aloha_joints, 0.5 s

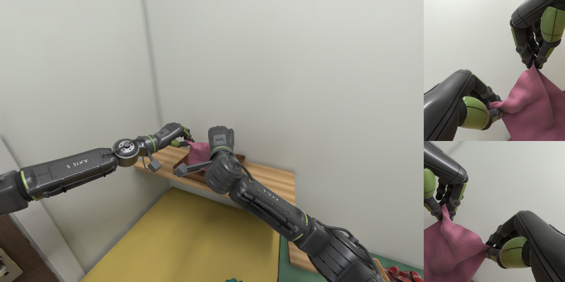R joints 66 6 -56 100 -15 -78 49, 615 36 490, 81 -3 -59, 59 15 80, 0, tips 16 41 125, 22 54 126, 4 50 127, -12 47 122, -28 49 109. L joints 96 53 -94 92 -32 -1 118, 654 144 475, 67 -44 -59, -40 46 -79, 0, tips 15 -40 124, 23 -52 126, 3 -48 125, -13 -47 121, -27 -49 109. Torso joints 475. Base. Head 5 25. Camera 117 10 736, 90 8 -43, 9 -100 0
[1.669, 0.917, -1.649, 1.611, -0.554, -0.016, 2.052, 0.00, 0.015, -0.040, 0.124, 0.023, -0.052, 0.126, 0.003, -0.048, 0.125, -0.013, -0.047, 0.121, -0.027, -0.049, 0.109, 1.151, 0.102, -0.980, 1.749, -0.265, -1.369, 0.854, 0.00, 0.016, 0.041, 0.125, 0.022, 0.054, 0.126, 0.004, 0.050, 0.127, -0.012, 0.047, 0.122, -0.028, 0.049, 0.109, 0.475, 0.000, 0.000, 0.000, 0.091, 0.440]

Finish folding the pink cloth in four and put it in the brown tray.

[1.787, 0.964, -1.817, 1.690, -0.499, -0.022, 2.078, 0.00, 0.017, -0.059, 0.117, 0.020, -0.039, 0.121, 0.004, -0.044, 0.123, -0.013, -0.047, 0.121, -0.027, -0.049, 0.109, 1.107, 0.084, -0.980, 1.811, -0.256, -1.453, 0.853, 0.00, 0.017, 0.061, 0.117, 0.020, 0.042, 0.121, 0.005, 0.042, 0.122, -0.012, 0.046, 0.122, -0.028, 0.049, 0.109, 0.475, 0.000, 0.000, 0.000, 0.091, 0.442]
